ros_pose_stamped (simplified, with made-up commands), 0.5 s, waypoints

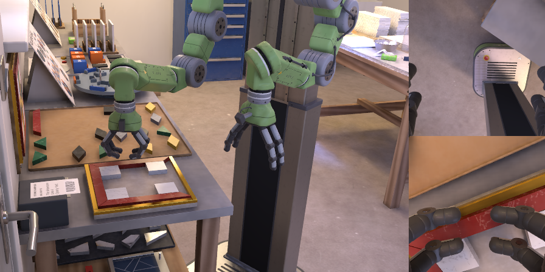R 461 -153 45, 0 1 -100, -61 80 1, 27, tips 18 -22 130, 18 21 129, -18 20 129, -18 -22 130. L 330 205 137, 0 0 -100, 0 -100 0, 126, tips 18 74 147, 18 -74 147, -18 -74 147, -18 74 147. Base. Camera 1304 841 682, -71 -59 -40, -65 76 5
right_pose: {position: {x: 0.4611, y: -0.1527, z: 0.0452}, orientation: {x: 0.320, y: -0.948, z: -0.004, w: 0.001}}
right_gripper: {position: 0.0274}
right_thumb: {thumb_x: 0.0182, thumb_y: -0.0224, thumb_z: 0.1298}
right_index: {index_x: 0.0184, index_y: 0.0209, index_z: 0.1294}
right_middle: {middle_x: -0.0184, middle_y: 0.0203, middle_z: 0.1294}
right_ring: {ring_x: -0.0184, ring_y: -0.0223, ring_z: 0.1295}
left_pose: {position: {x: 0.3297, y: 0.2054, z: 0.1372}, orientation: {x: 1.000, y: 0.000, z: -0.001, w: 0.001}}
left_gripper: {position: 0.1261}
left_thumb: {thumb_x: 0.0184, thumb_y: 0.0740, thumb_z: 0.1466}
left_index: {index_x: 0.0184, index_y: -0.0741, index_z: 0.1465}
left_middle: {middle_x: -0.0184, middle_y: -0.0741, middle_z: 0.1465}
left_ring: {ring_x: -0.0184, ring_y: 0.0741, ring_z: 0.1465}
base: {forward: 0.0000, left: 0.0000, turn_left: 0.000}

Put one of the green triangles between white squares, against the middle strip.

right_pose: {position: {x: 0.4463, y: -0.2649, z: 0.0377}, orientation: {x: 0.427, y: -0.904, z: 0.000, w: 0.002}}
right_gripper: {position: 0.0299}
right_thumb: {thumb_x: 0.0182, thumb_y: -0.0223, thumb_z: 0.1307}
right_index: {index_x: 0.0184, index_y: 0.0227, index_z: 0.1303}
right_middle: {middle_x: -0.0184, middle_y: 0.0231, middle_z: 0.1303}
right_ring: {ring_x: -0.0184, ring_y: -0.0226, ring_z: 0.1304}
left_pose: {position: {x: 0.3299, y: 0.2053, z: 0.1372}, orientation: {x: 1.000, y: 0.000, z: 0.000, w: 0.000}}
base: {forward: -0.0005, left: -0.0002, turn_left: 0.000}
